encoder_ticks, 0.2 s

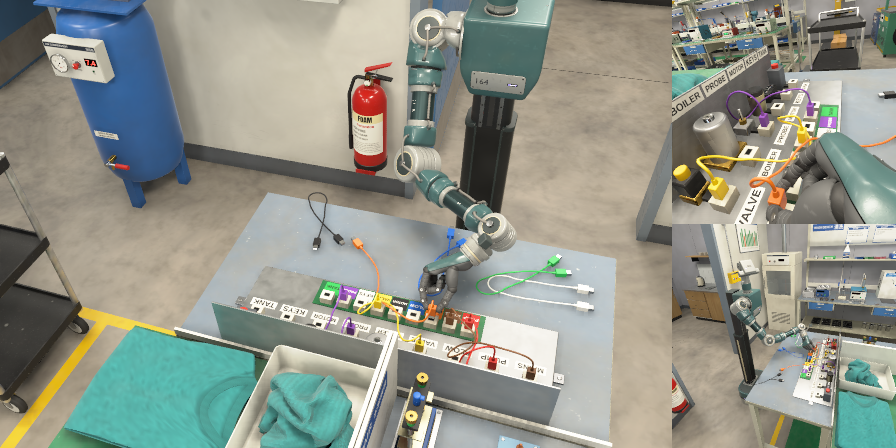R joints 35 -1 -52 72 -30 -99 147, 632 -15 870, 70 -2 -71, -1 -100 2, 5, tips 16 33 124, 16 61 125, 7 45 63, -10 43 56, -22 42 51. Torso joints 750. Base. Camera 1566 133 2003, -68 -27 -68, -32 94 -5
2451,2035,1460,2871,1702,917,3717,5,16,33,124,16,61,125,7,45,63,-10,43,56,-22,42,51,750,0,0,2048

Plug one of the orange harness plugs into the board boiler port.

2448,2032,1461,2858,1700,928,3725,0,17,46,120,18,49,121,6,45,63,-11,43,55,-21,41,51,750,0,0,2048
